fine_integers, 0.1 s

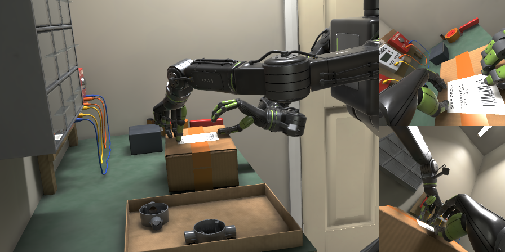R 462 -15 140, 92 3 -38, 38 -2 92, 24, tips 15 27 124, 21 66 126, 4 66 125, -13 66 121, -28 69 109. L 587 -9 121, 3 -6 -100, -41 91 -7, 26, tips 12 -26 124, 24 -67 125, 6 -67 125, -10 -40 66, -21 -39 59. Base. Camera 559 1201 450, -1 -97 -24, -100 3 -8
46237,-1497,14021,15018,14963,10391,2401,1476,2722,12446,2097,6632,12559,361,6613,12496,-1293,6640,12102,-2757,6872,10933,58672,-909,12102,-6530,30526,-1090,2588,1240,-2607,12373,2392,-6679,12539,602,-6710,12528,-959,-4018,6555,-2125,-3910,5910,0,0,0

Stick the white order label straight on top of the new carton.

45983,-1491,14051,15011,14971,10390,2404,1462,2678,12438,2094,6639,12557,357,6617,12497,-1297,6646,12099,-2752,6891,10935,58702,-802,11700,-6520,30529,-1092,2835,1395,-2415,12490,2398,-6698,12543,600,-6729,12534,-963,-4028,6519,-2146,-3913,5997,-5,20,-1
